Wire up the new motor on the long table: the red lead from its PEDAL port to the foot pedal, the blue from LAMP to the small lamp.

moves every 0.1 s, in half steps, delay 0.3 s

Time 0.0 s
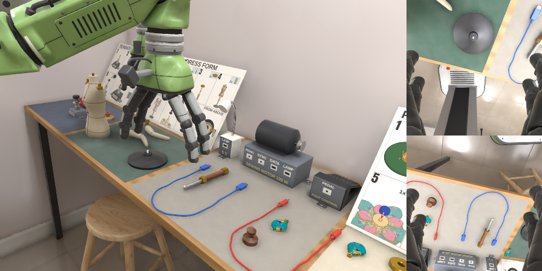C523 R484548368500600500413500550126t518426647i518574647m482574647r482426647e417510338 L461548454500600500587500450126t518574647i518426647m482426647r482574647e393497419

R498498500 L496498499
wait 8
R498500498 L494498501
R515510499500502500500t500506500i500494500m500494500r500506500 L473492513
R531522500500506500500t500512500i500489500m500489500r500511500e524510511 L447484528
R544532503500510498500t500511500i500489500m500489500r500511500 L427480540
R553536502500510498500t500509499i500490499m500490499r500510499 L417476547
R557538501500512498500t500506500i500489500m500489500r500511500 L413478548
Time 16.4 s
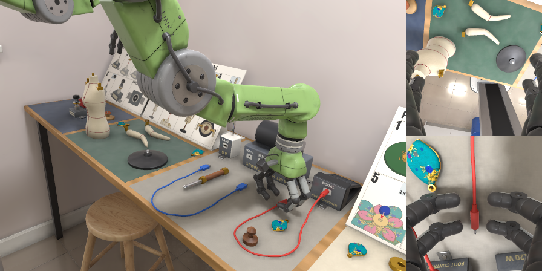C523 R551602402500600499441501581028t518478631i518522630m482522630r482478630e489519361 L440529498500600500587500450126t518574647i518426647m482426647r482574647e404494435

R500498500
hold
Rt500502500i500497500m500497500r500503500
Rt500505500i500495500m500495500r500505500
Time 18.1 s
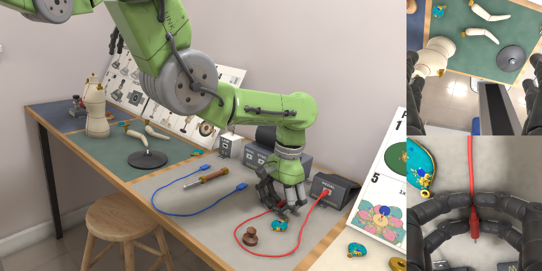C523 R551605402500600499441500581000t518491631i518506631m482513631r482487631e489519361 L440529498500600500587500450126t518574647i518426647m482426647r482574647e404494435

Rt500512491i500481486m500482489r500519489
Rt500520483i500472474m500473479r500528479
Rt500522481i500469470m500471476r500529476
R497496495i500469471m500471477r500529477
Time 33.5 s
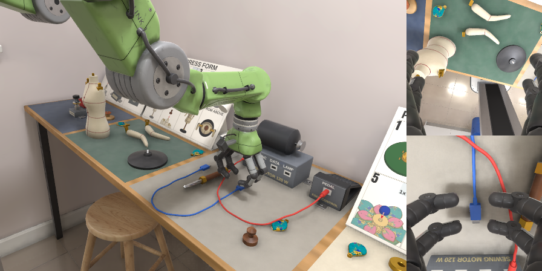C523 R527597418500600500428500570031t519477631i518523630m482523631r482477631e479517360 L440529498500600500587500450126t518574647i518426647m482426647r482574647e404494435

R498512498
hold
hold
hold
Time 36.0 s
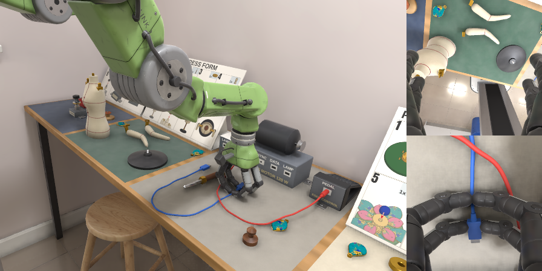C523 R526605418500600500428500569000t519491632i518505632m482513630r482485630e479518361 L440529498500600500587500450126t518574647i518426647m482426647r482574647e404494435

R541440490
R560448485
R577472483500502498500
R578496489
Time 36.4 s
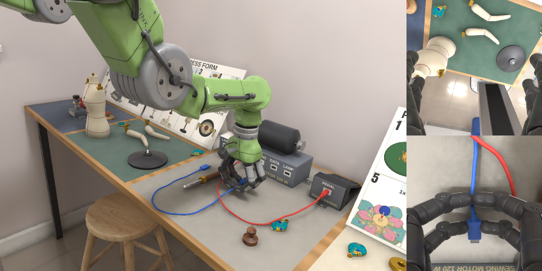C523 R529599417500600500428500570000t519492631i518505631m482514630r482486630e480518361 L440529498500600500587500450126t518574647i518426647m482426647r482574647e404494435

R569510503498502500500
R552514514
R535514519
R517508516
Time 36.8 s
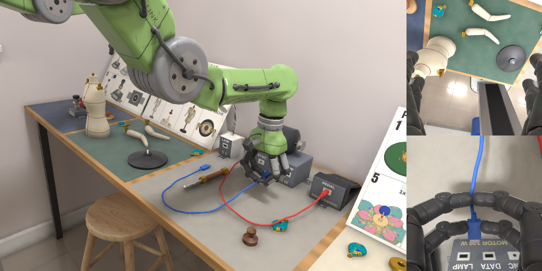C523 R543593415500600501429500570000t519492631i518505631m482514630r482486630e487515364 L440529498500600500587500450126t518574647i518426647m482426647r482574647e404494435

R505502507
hold
hold
hold
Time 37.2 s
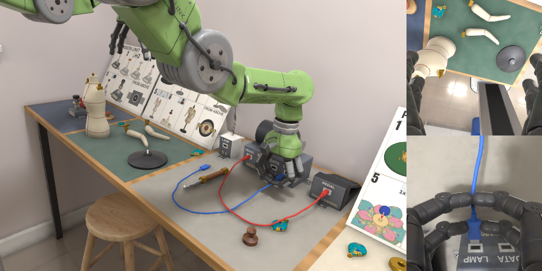C523 R552596418500600499429500570000t519492631i518505631m482514630r482486630e495512370 L440529498500600500587500450126t518574647i518426647m482426647r482574647e404494435

hold
hold
hold
hold
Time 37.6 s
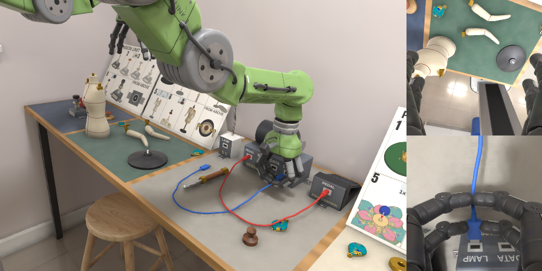C523 R552596418500600500429500570000t519492631i518505631m482514630r482486630e495512370 L440529498500600500587500450126t518574647i518426647m482426647r482574647e404494435

R500498500500500502500
R503496505497502504500
R507496507497502504500
R507498507
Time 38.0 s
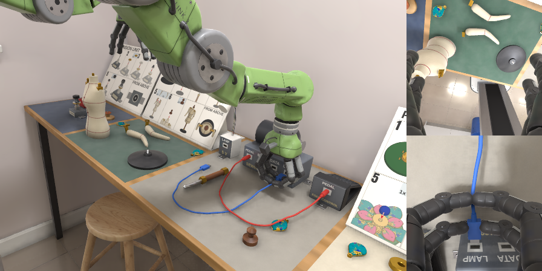C523 R552596418500600500429500570000t519492631i518505631m482514630r482486630e495512370 L440529498500600500587500450126t518574647i518426647m482426647r482574647e404494435

R505498507
R505498507500500500500
R505498505
R507496505
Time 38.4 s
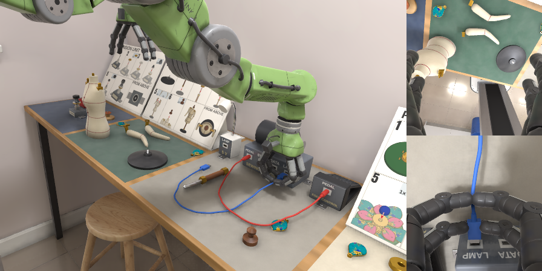C523 R553596420498600498430500571000t519492631i518505631m482514630r482486630e498511373 L440529498500600500587500450126t518574647i518426647m482426647r482574647e404494435

R509496508
R509496508
R510496510
R514496513
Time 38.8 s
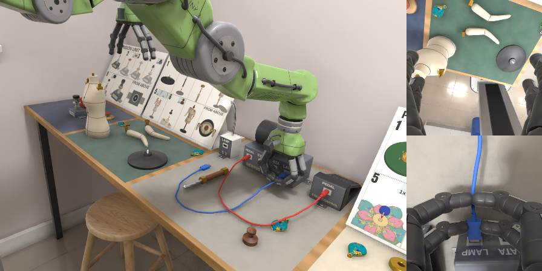C523 R554596421498600498430500571000t519492631i518505631m482514630r482486630e500510374 L440529498500600500587500450126t518574647i518426647m482426647r482574647e404494435

R514496513
R512496511
R514494513
hold
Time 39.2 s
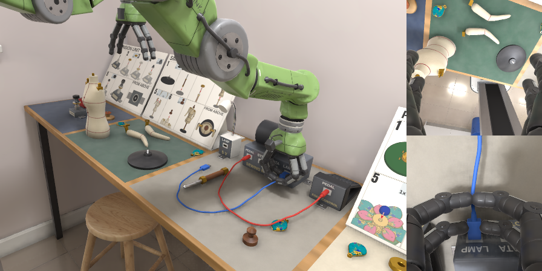C523 R555597422497600498430500571000t519492631i518505631m482514630r482485630e501509376 L440529498500600500587500450126t518574647i518426647m482426647r482574647e404494435

R512494511
R509494508
R505494503
hold
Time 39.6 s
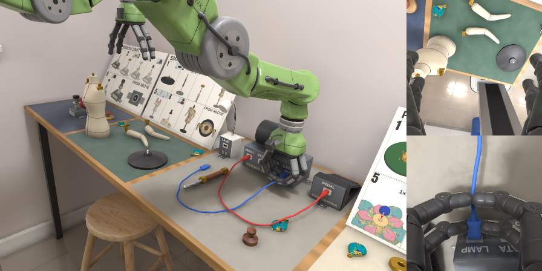C523 R555597422497600498430500571000t519492631i518505631m482513630r482485630e502508376 L440529498500600500587500450126t518574647i518426647m482426647r482574647e404494436

hold
hold
R500494500
R496494497
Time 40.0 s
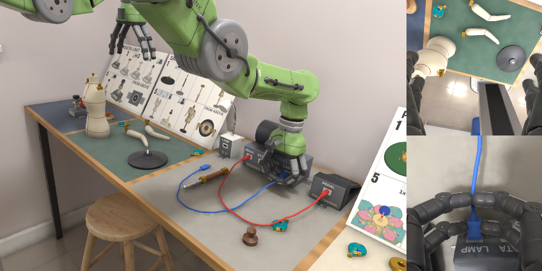C523 R555596422498600498430500571000t519492631i518505631m482513630r482486630e501509376 L440529498500600500587500450126t518574647i518426647m482426647r482574647e404494436

R496496497
hold
R498498498
hold
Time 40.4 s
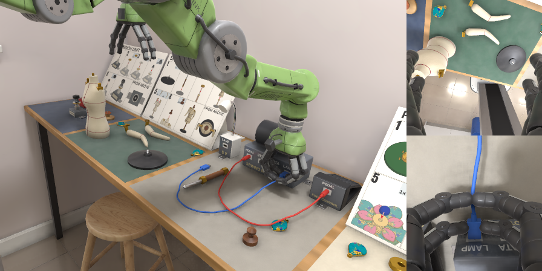C523 R555596422498600498430500571000t519492631i518505631m482513630r482486630e501509375 L440529498500600500587500450126t518574647i518426647m482426647r482574647e404494436

hold
hold
Ri500470472m500471478r500529478
Rt500513488i500479481m500478485r500522485
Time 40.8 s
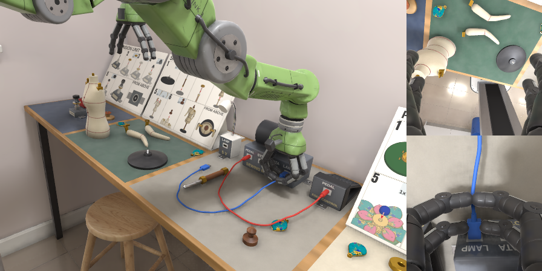C523 R555596422498600498430500571000t519492631i518505631m482514630r482486630e501509375 L440529498500600500587500450126t518574647i518426647m482426647r482574647e404494435

Rt500498496i500500494m500495495r500506495
Rt500486500i500516499m500508500r500493500
Rt499485502i500519501m500510501r500491501
Rt499488503i500517503m500511502r500490502
Rt500496500i500507501m500505501r500495501
Rm500501500r500499500
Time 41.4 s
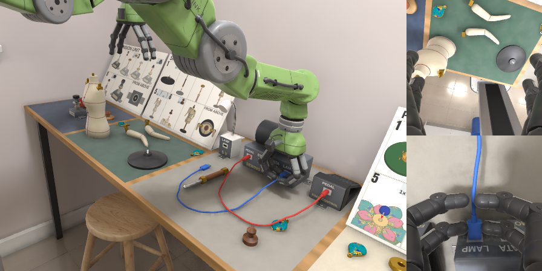C523 R555596422498600498430500571012t519484630i518512629m482517629r482483629e501509375 L440529498500600500587500450126t518574647i518426647m482426647r482574647e404494435

hold
hold
R496494497
R484476491
R468458486
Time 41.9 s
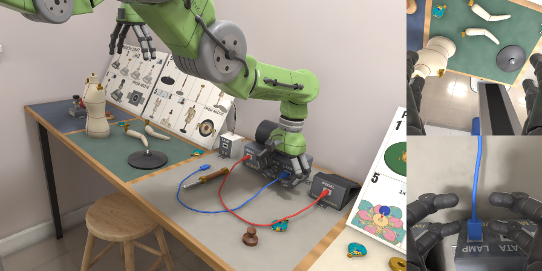C523 R555596422498600498430500571031t519476631i518523631m482524631r482477631e501509375 L440529498500600500587500450126t518574647i518426647m482426647r482574647e404494435

R442456493
R421462509
R407478526500498500500
R407494539
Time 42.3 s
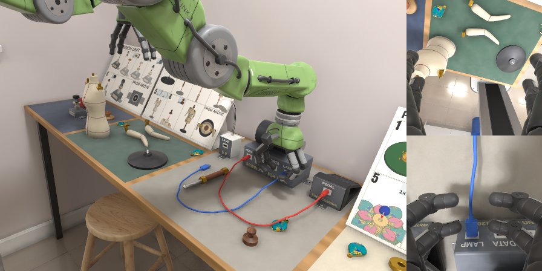C523 R551591420498600498430500571031t519476631i518523631m482523630r482477631e496511372 L440529498500600500587500450126t518574647i518426647m482426647r482574647e404494435

R406502542500498500500
R408502543502498500500
R408502543502496500500
R408504541
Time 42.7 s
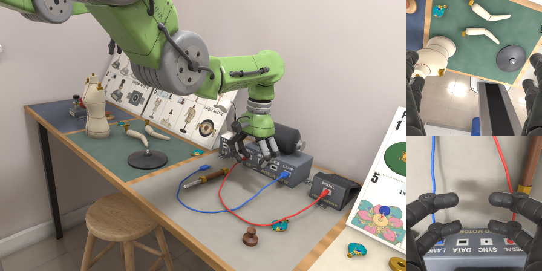C523 R532587426499600498429501571031t519476631i518523631m482523630r482477631e486514368 L440529498500600500587500450126t518574647i518426647m482426647r482574647e404494435

R413508538502498500500
R422516535
R437524528
R455524522502498500500
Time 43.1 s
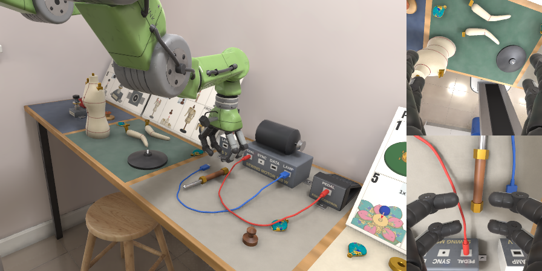C523 R513588435500600499428501569031t519476631i518523631m482523630r482477631e479515368 L440529498500600500587500450126t518574647i518426647m482426647r482574647e404494435

R473516511
R491506502502500500500
hold
hold
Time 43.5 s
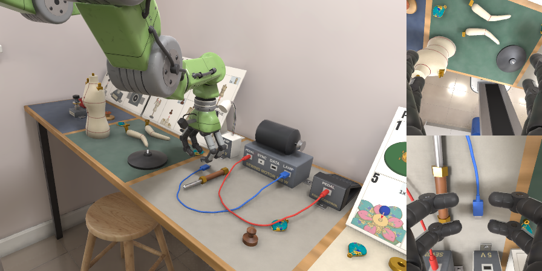C523 R501593441500600499427501568031t519476631i518523631m482523630r482477631e476516370 L440529498500600500587500450126t518574647i518426647m482426647r482574647e404494435

R496516497500510500500t500504500i500497500m500497500r500503500
R496534499502518500500t500504499i500496499m500496499r500504499
R496542499502518500500t500510496i500486494m500486494r500514494
R498540500500510500500t500499500i500499500m500499500r500501500
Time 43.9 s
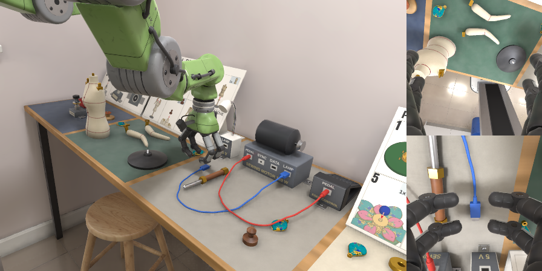C523 R501593441500600500428500569031t519477631i518523631m482523630r482477630e476516370 L440529498500600500587500450126t518574647i518426647m482426647r482574647e404494435

R498534500500504500500t500506498i500490496m500490496r500510496
R498524498t500497502i500505503m500504503r500495503
R498512498i500504502
Rm500507504r500493504
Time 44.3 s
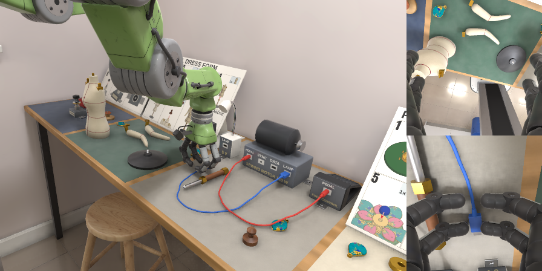C523 R500602442500600500435500576017t519482629i518515628m482516628r482485628e476517371 L440529498500600500587500450126t518574647i518426647m482426647r482574647e404494435

Rm500507505r500493505
Rm500504502r500493505
R499504494t500499500i500502500m500502500r500490506
R499496494r500489506
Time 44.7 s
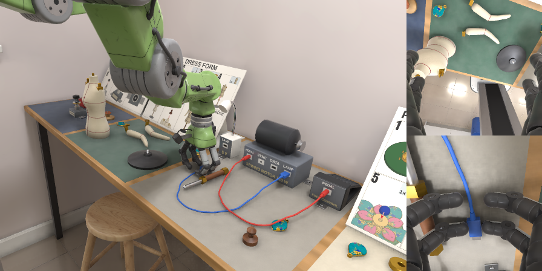C523 R500604442500600501435500576022t519481630i518518630m482518630r482485627e476517372 L440529498500600500587500450126t518574647i518426647m482426647r482574647e404494435

R500488492t500499500r500488506
Rr500493503
R500498498r500502499
R500508500r500505498
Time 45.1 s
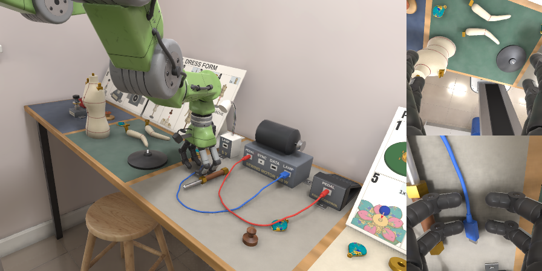C523 R500603442500600500435500576024t519480630i518520630m482520631r482477632e476517372 L440529498500600500587500450126t518574647i518426647m482426647r482574647e404494436

R498512500r500506498e504492511
R498510498r500504498
hold
Rr500501500
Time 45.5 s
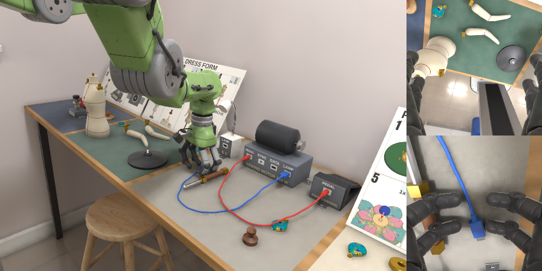C523 R500604442500600500435500576025t519479631i518520630m482521631r482477631e476517372 L440529498500600500587500450126t518574647i518426647m482426647r482574647e404494435

Rr500500501
Rt500502500i500499500m500498500r500501500
R502498498500490500500t500503499i500495498m500495498r500505498
R504498501500478500500t500501500i500499500m500499500r500501500
R506498501502474500500
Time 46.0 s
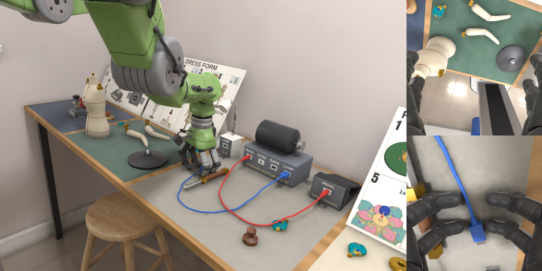C523 R500605441500600500435500576025t519479631i518520630m482521631r482480631e476517372 L440529498500600500587500450126t518574647i518426647m482426647r482574647e404494435

R504500499502478500500
R501502496500488500500
hold
hold
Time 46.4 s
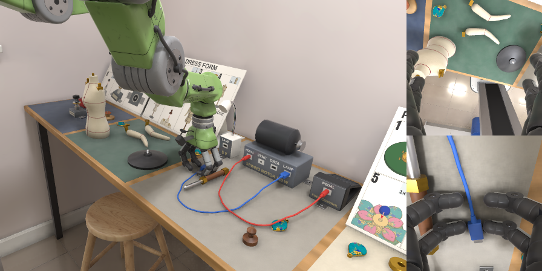C523 R501605442499600501425499566021t519481630i518519630m482519630r482482630e477516373 L440529498500600500587500450126t518574647i518426647m482426647r482574647e404494435

Rt500502500i500498500m500497500r500503500
R500498498t500504500i500496500m500495500r500505500
Rt500504500i500496500m500495500
Rt500504500i500496500m500495500r500505500
Rt500503500i500496500m500500499r500500499
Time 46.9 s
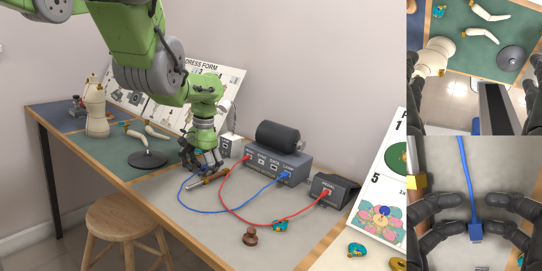C523 R501605442500600500423499564021t519481630i518519630m482519631r482482631e477516373 L440529498500600500587500450126t518574647i518426647m482426647r482574647e404494435

Rt500503500i500496500m500500499r500500499
Rt500503500i500496500
Rt500504500i500496500
Rt500504500i500496500
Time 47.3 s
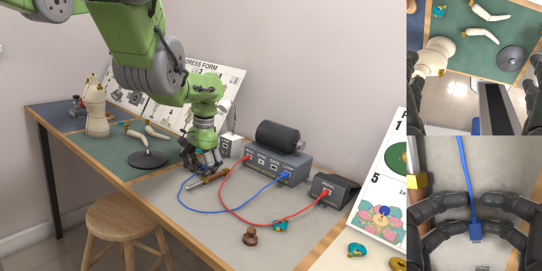C523 R501605442500600500423499564011t519486631i518514630m482515631r482485631e477516373 L440529498500600500587500450126t518574647i518426647m482426647r482574647e404494435

Rt500503500i500495500
Rt500503500i500495500
Rt500504500i500495500
Ri500495500
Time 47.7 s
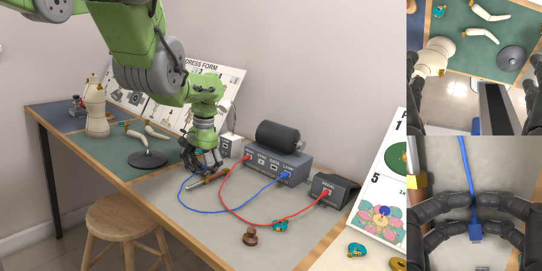C523 R502605442499600500423499564002t519491631i518509630m482516631r482484630e477516373 L440529498500600500587500450126t518574647i518426647m482426647r482574647e404494435

Rt500500499i500498499
Rt500504496i500493495m500494497r500506497
Rt500507494i500488492m500489495r500511495
R500496500t500510493i500486490m500486493r500513493
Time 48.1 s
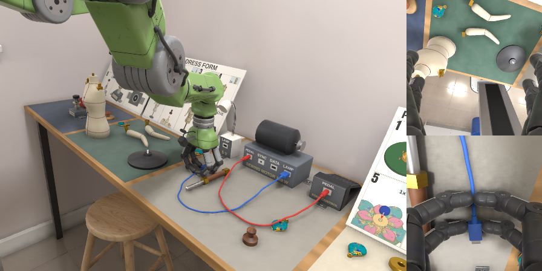C523 R502605442500600500423499564000t519492632i518507632m482516631r482484630e477516373 L440529498500600500587500450126t518574647i518426647m482426647r482574647e404494435

R500476502i500486491
R503452507503500496500
R506430513508502491500m500488494
R508424522513506488500
